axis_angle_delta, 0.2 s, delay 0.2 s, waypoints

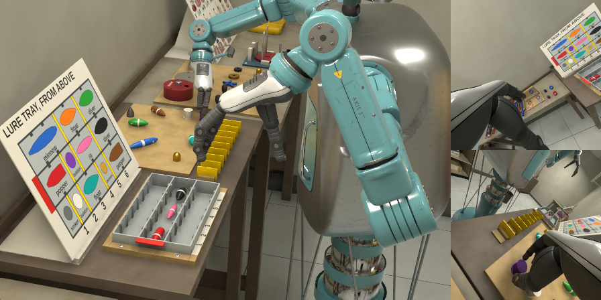R 381 -463 36, 0 3 -100, 0 100 3, 20, tips 15 23 124, 16 71 125, 6 43 74. L 309 475 389, 0 0 -100, -100 0 0, 96, tips 15 12 123, 21 -106 124, 4 -106 125. Base. Camera 352 1483 900, -2 -89 -45, -100 -1 5

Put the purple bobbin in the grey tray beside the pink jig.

right position: 0.0 0.0 -0.6; rotation: -0.43 -0.90 -0.03 0.6; gripper: 1.6; thumb: 0.0 0.3 0.0; index: 0.0 -0.3 0.0; middle: 0.0 0.0 0.1
left position: 0.0 0.1 -0.1; rotation: 0.49 0.64 0.59 0.1
base: 0.0 0.0 0.0
